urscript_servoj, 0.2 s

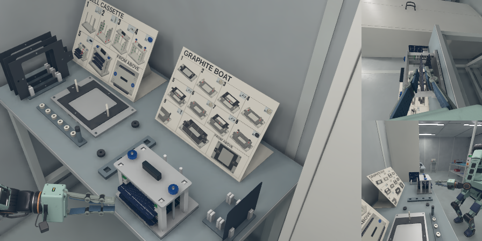R joints -29 48 0 106 87 -81 47, 607 11 97, 59 -80 -12, -31 -9 -95, 20. Torso joints 324. Base. Camera 146 -544 1135, 59 39 -70, 56 -83 1
servoj([-0.5133, 0.8459, 0.0051, 1.8465, 1.5173, -1.4153, 0.8120])
rq_move(218)
set_torso([0.324])
set_base([0.000, 0.000, 0.0000])

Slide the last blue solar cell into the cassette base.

servoj([-0.4384, 0.5643, 0.0224, 2.0674, 1.5280, -1.2725, 0.4134])
set_base([0.000, 0.000, 0.0001])
